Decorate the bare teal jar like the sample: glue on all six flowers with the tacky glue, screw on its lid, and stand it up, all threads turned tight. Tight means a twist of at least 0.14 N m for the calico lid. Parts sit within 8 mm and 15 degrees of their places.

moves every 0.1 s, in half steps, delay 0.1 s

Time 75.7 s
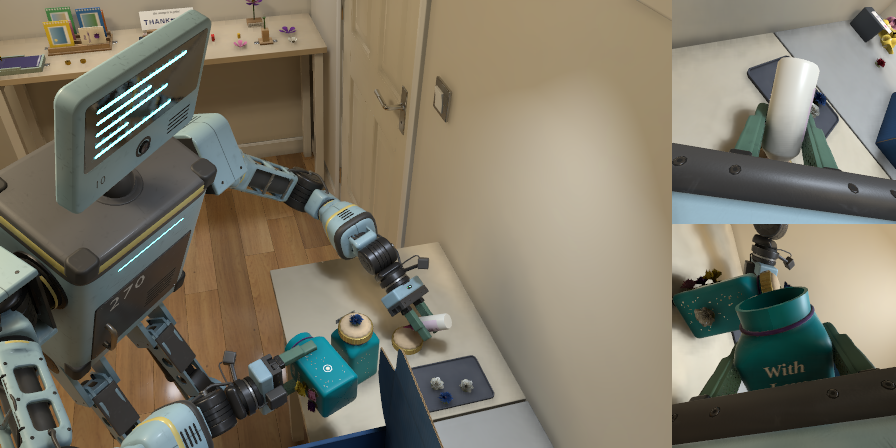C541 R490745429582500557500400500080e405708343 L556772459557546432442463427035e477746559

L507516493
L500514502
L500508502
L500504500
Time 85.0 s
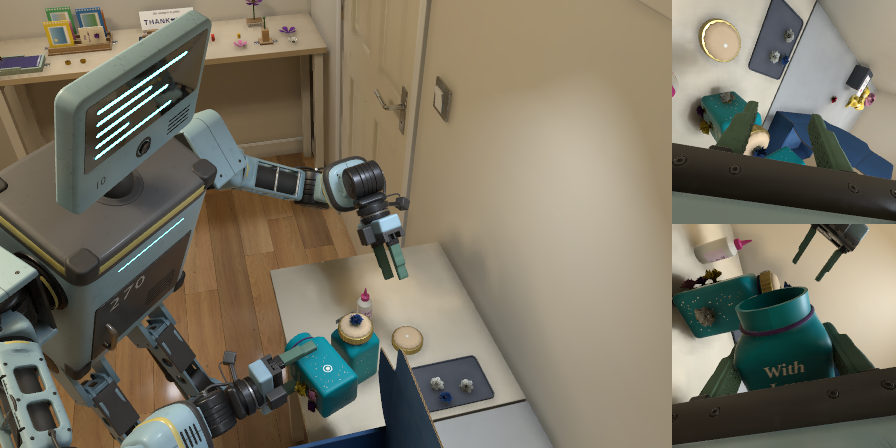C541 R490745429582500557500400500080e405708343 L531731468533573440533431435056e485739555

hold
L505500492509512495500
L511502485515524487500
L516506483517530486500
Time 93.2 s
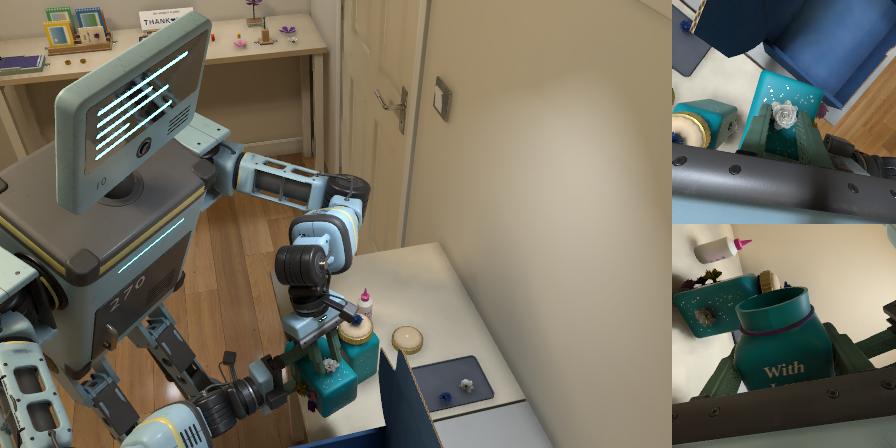C541 R490746429582500557500400500080e405708343 L495735415522594474423500436029e505705501

R500498500498500498500
hold
L500502500
hold
L500502500500500500512
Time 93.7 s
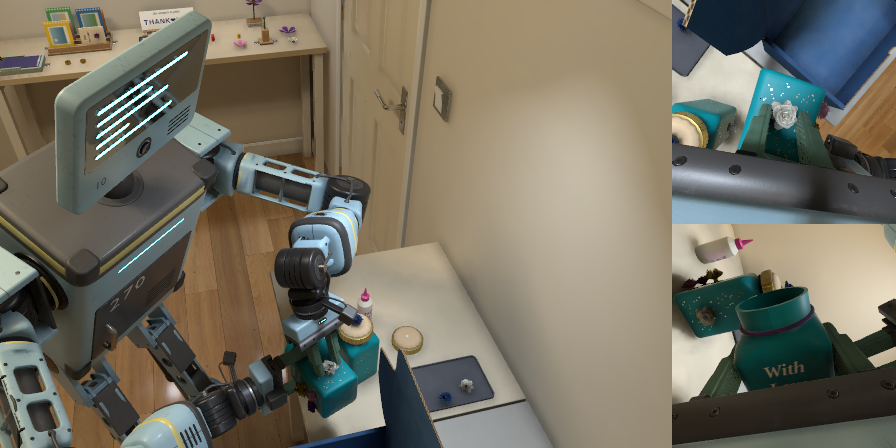C541 R490746429582500557501400500080e405708343 L495735415522594474423500436028e505705501

hold
hold
hold
L498486504
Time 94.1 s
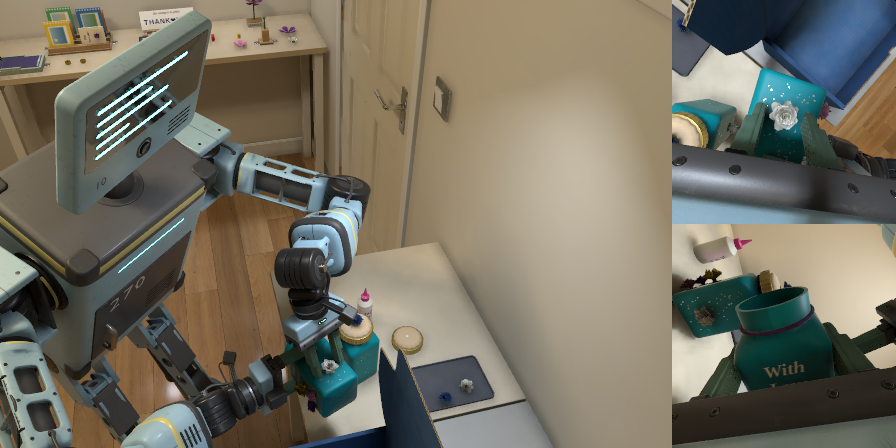C541 R490745429582500557500400500080e405708343 L495735415521594474423500436040e505705501

L493458509
L499438528e508464519
L509436559e514460549
R500500502519500514500 L534454573e515458578
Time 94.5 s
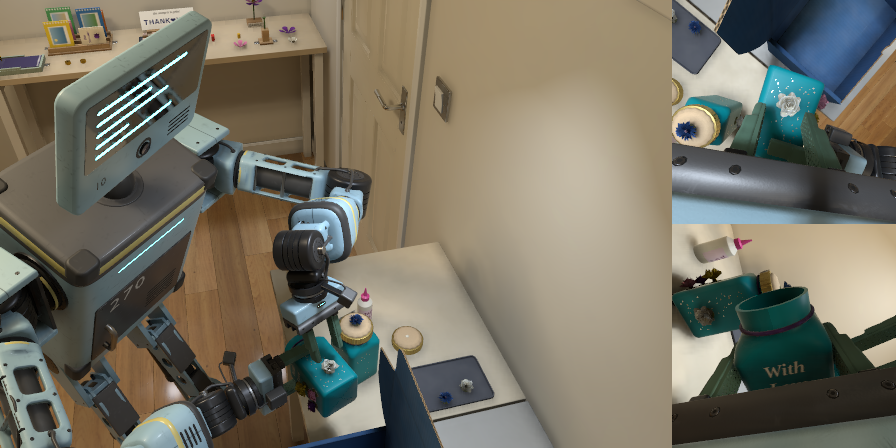C541 R490745429582500557501400498080e405708343 L496723424522594474423500436040e506699506

R500500502553500537500 L564480566e511474583
R500500500576502551500 L588506552500500500500e505498573
R500500498583502558500 L597526537
R500498500583500558500 L596540527
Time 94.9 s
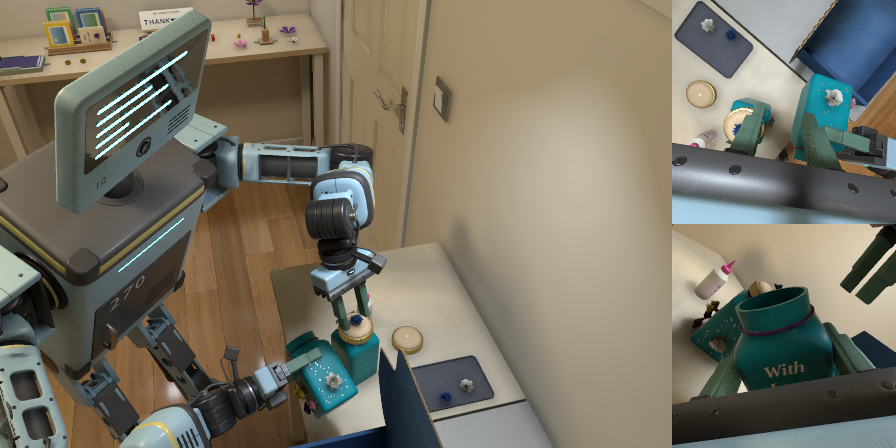C541 R490746429582501557534419452080e401715342 L513725433522594474423500436040e508697521

R500496498583502556500e474540502 L595546521
R500500500583502556500 L593554516
R500498500585502556500 L591560514e495536506
R498500500585500558500 L585566510500500500500e496536496
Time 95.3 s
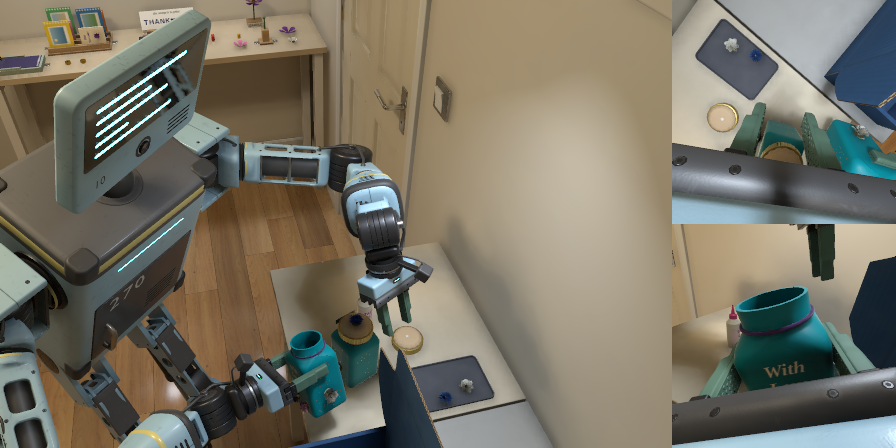C541 R490745429582500557556493418080e395725343 L536738437521594474423500436040e507703525

R500498500585500558500 L584568504e497528488
R500498500583502558500 L582570501e498524480
R500498502583502558500 L578574501e496524474
R500498502583500558500 L574576499
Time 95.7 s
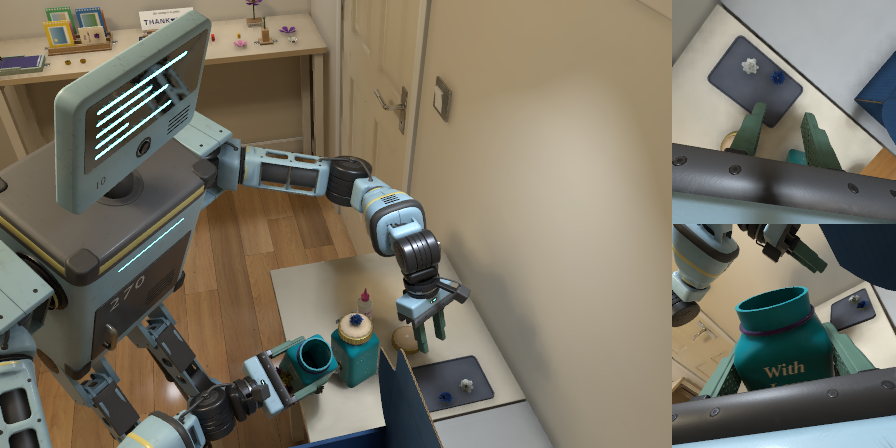C541 R490745429582500557543565437080e390735345 L554753437521594474423500436040e506708521

R500500500585500558500 L573580497
R500500500581500556500 L569578494
R500498500572500549500 L561570491498500500500
R500498500562500544500 L551560493
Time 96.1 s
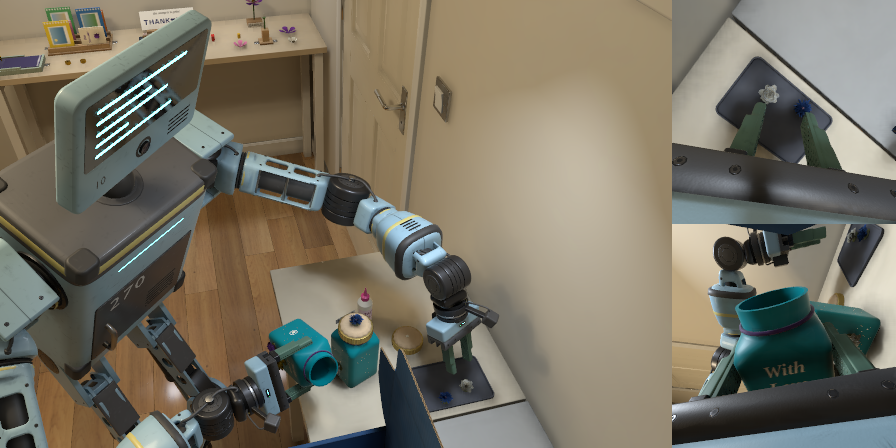C541 R490745429582500557509599488080e386742349 L569769436521594473423499436040e504713509

R498500502540500528500 L529540495
R498498502513500509500
hold
R500498500500500500500
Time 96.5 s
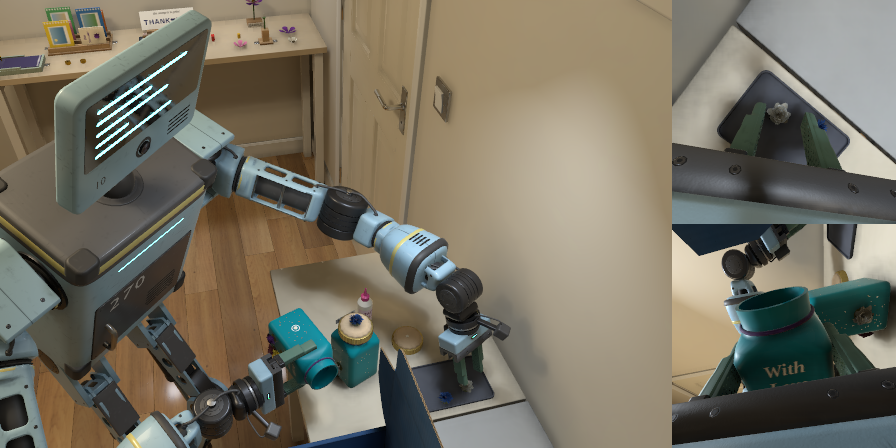C541 R490745429582500557501600499080e385743349 L572772435522594473423500436040e503714503

hold
R500500498502500500500 L500500498
L500514502500500500504
L497544508
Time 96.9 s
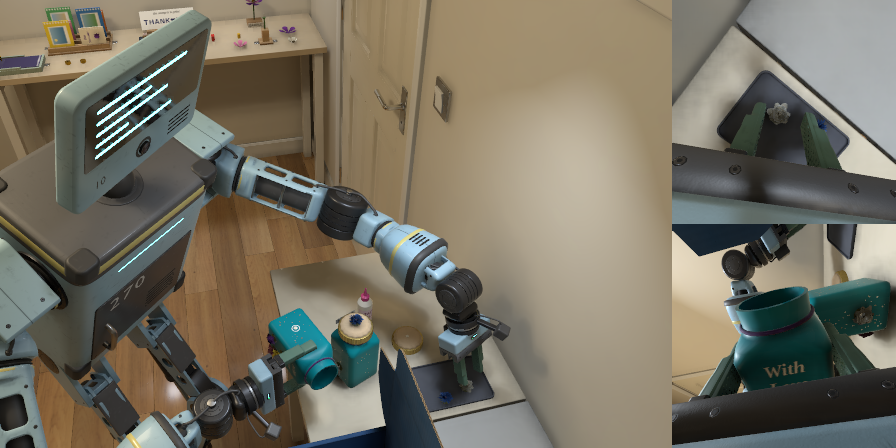C541 R490746429582500557500600500080e385743349 L572773435522594473423500436040e503715503

L495560510
L497546506
L500524500
L500510500
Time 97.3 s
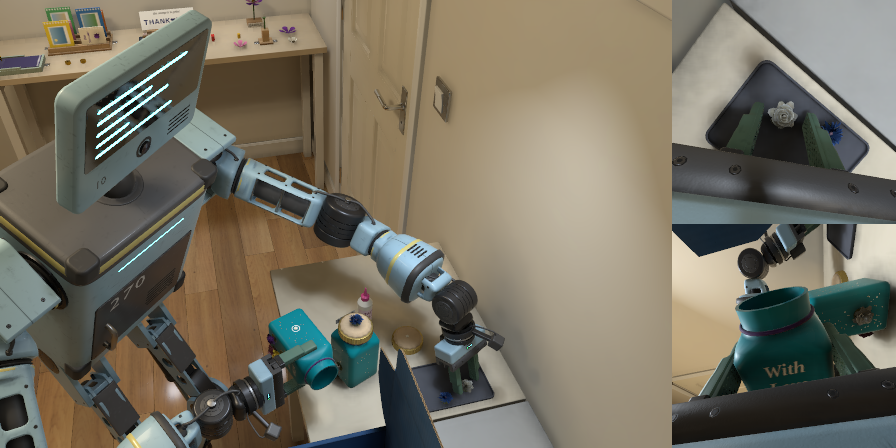C541 R490746429582500557500600500080e385743349 L571783436522594473423499436044e501719502

hold
hold
hold
L500498500502500500482
hold
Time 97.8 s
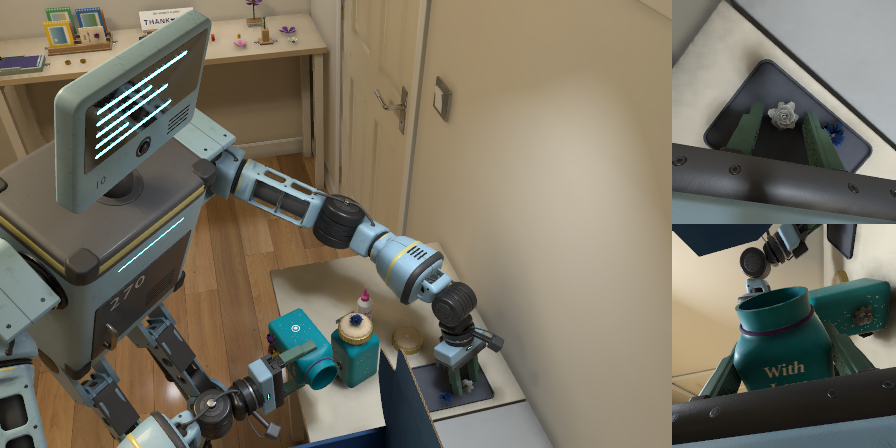C541 R490746429582500557500600500080e385743349 L571783436522594474423500436038e501719501

L500500500500500500500
hold
L498488502
L496460502500498500500
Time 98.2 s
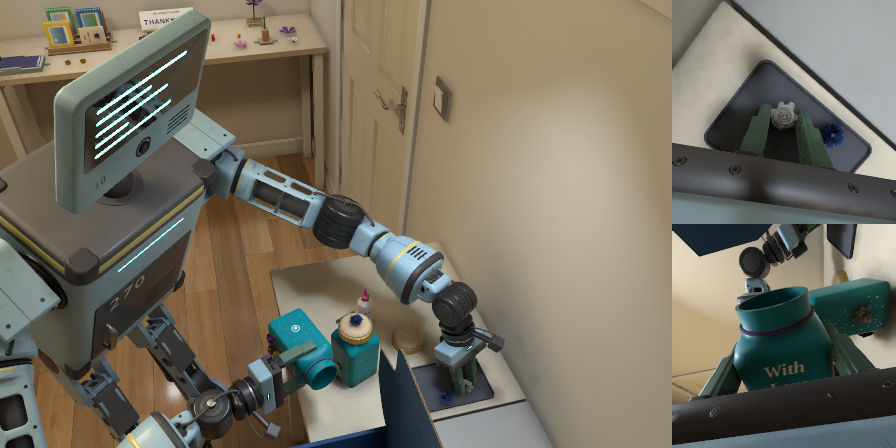C541 R490746429582500557500600500080e385743349 L571783437522594474423500436029e501719502

L486432503500496500500e518474546
L469418509500494500500e520470566
L455416514500490500500e516472570
R500498502 L450414516500488502500
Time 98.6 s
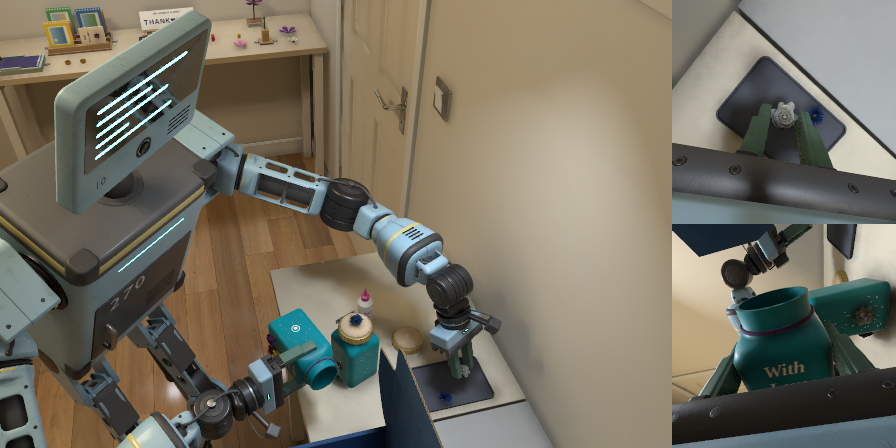C541 R490745429582500557500600500080e385743349 L563764439523594475427500432029e505714515

L446414515502490502500
L443418513502490502500
L439420513500488502500
L437424512500486502500
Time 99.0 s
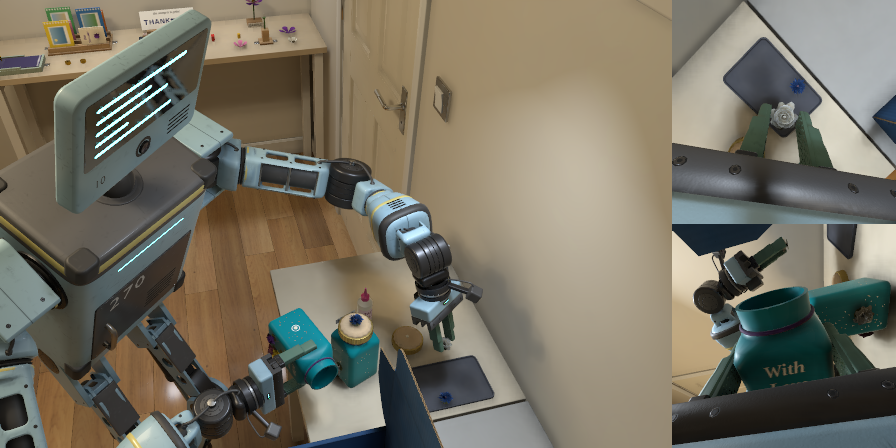C541 R490745429582500557500600500080e385743350 L552749442524594477432500427029e506708525

L433424512502486502500
L429428510502486502500e505466516
L427432509500486502500
L423436507500484502500
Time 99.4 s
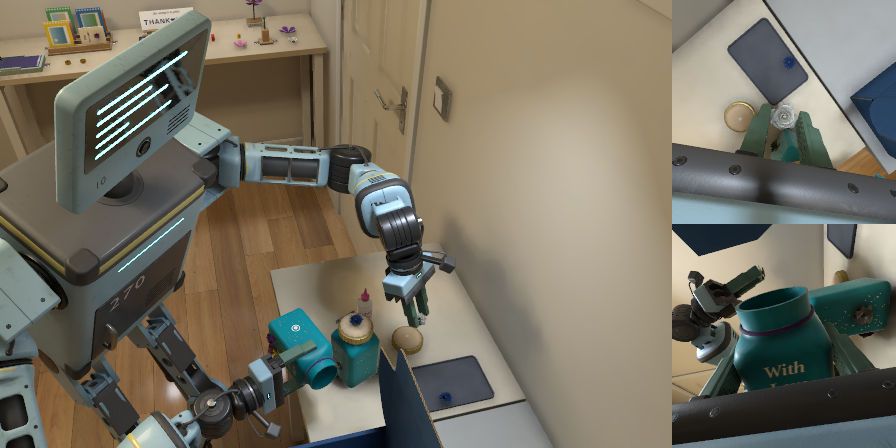C541 R490746429582500557500600500080e385743349 L537733445526595480440500420029e507702530

L419438507502484502500
L413446502502484500500
L410452500500482500500e503456494
L408460498500480502500e501432492
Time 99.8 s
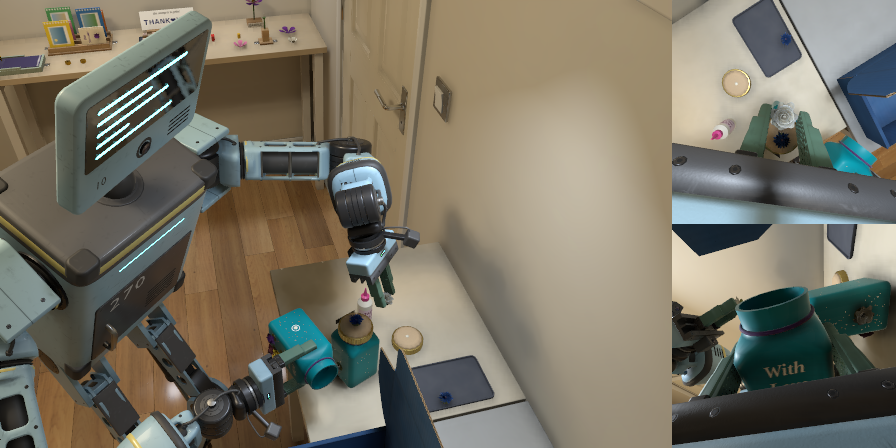C541 R490746429582500557500600500080e385743349 L518722447528595484451500413029e507695529

L404466495500478502500e497420486
L401478489500476500500e495422471
L401492485500476500500e492430457
L403506479500474500500e491442445
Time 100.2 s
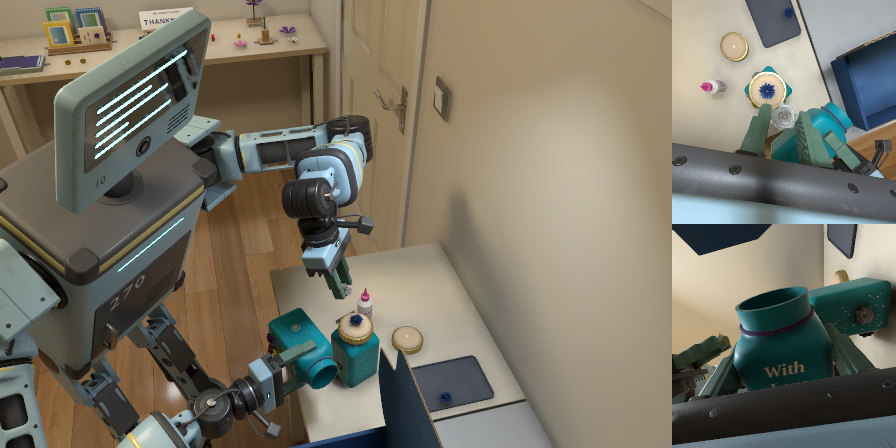C541 R490746429582500557500600500080e385743349 L494718445531594491470501405029e506679523

L410520470500470500500e491464425
L421538461498468498500e486472412
L443540465498472498500e485476426
L472520481e491490463
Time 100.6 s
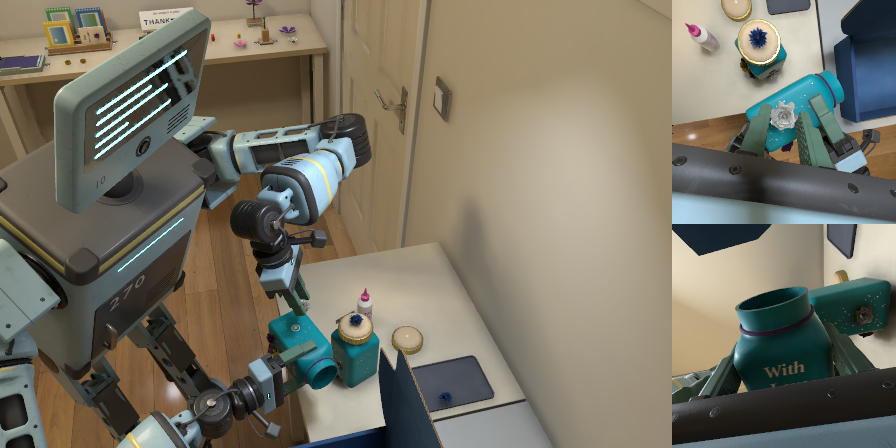C541 R490745429582500557501600500080e385743349 L480724439534594497489500401029e503671507

hold
hold
L502502500
hold
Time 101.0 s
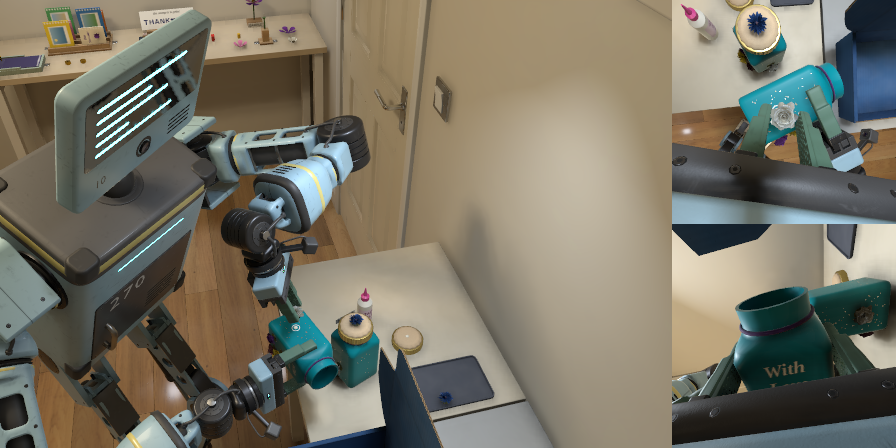C541 R490746429582500557500600500080e385743349 L479725439534594497490500400029e503672506

hold
hold
L500500500
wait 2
L500522502
L499544506
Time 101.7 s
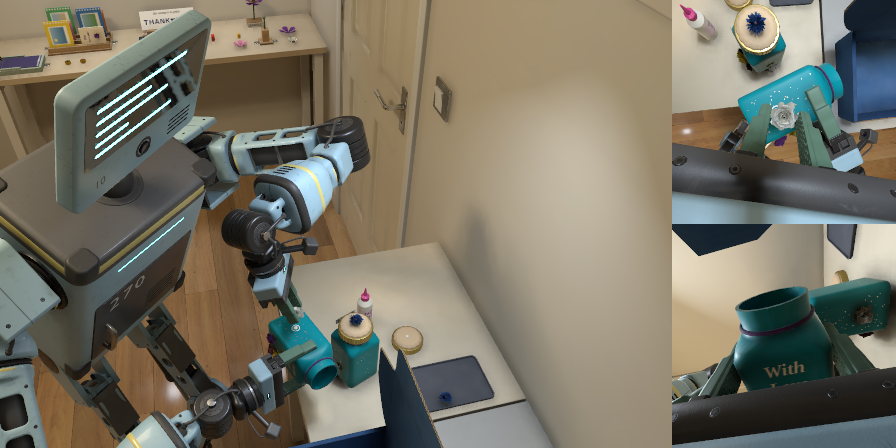C541 R490745429582500557500600500080e385743349 L480725438534594497490500400029e504673506

L499548508
L500536504
L498526502
L498516502
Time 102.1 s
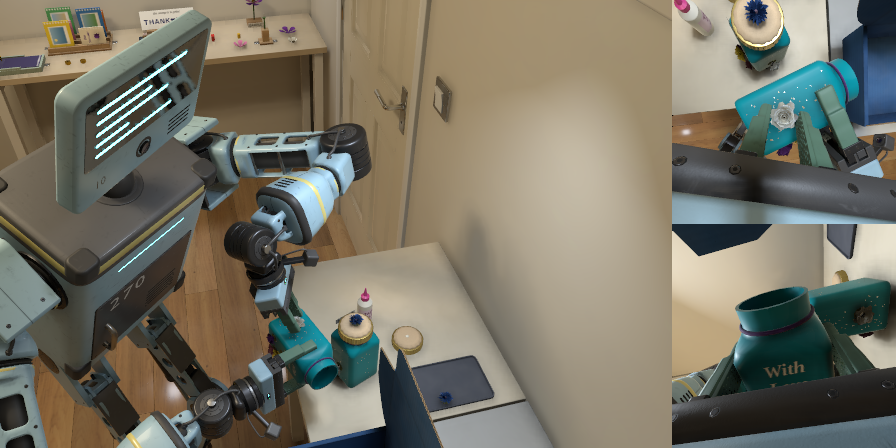C541 R490745429582500557500600500080e385743349 L479735440534594497490500400029e505678506

L500510500
hold
hold
hold
